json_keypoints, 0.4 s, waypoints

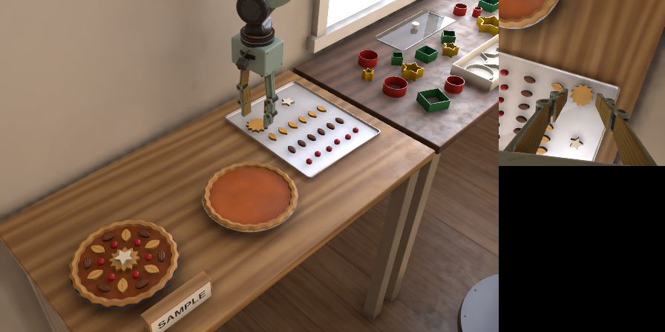R 427 -867 55, 0 0 -100, 13 -99 0, 71. Camera 1292 67 998, -49 -55 -67, -74 67 -1
{"arm": {"points": [426.5, -867.0, 174.9, 420.6, -821.9, 54.9, 432.4, -912.0, 54.9]}}

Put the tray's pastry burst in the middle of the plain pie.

{"arm": {"points": [425.5, -867.0, 150.6, 419.5, -821.8, 30.6, 431.7, -911.8, 30.5]}}
